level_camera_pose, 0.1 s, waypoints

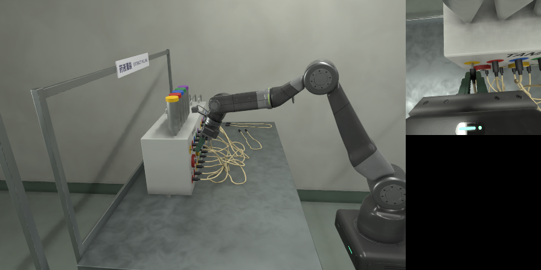R -42 473 1091, -48 88 6, 12 -1 99, 12. Base. Camera 686, -2 36 93, 100 5 0
R490618523452588506512499599012 B500500500

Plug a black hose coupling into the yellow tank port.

R482618524450586507512499599000
